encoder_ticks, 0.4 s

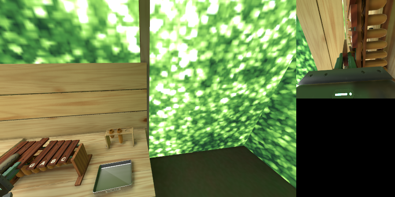R joints 4 60 98 -117 79 70, 649 -204 240, 43 -90 0, 0 0 -100, 14. Torso joints 492. Base. Camera -140 -89 808, 27 -87 -41, -96 -30 0
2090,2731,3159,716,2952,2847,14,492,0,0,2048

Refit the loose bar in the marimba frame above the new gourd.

2089,2746,3152,720,2964,2853,0,493,0,0,2048
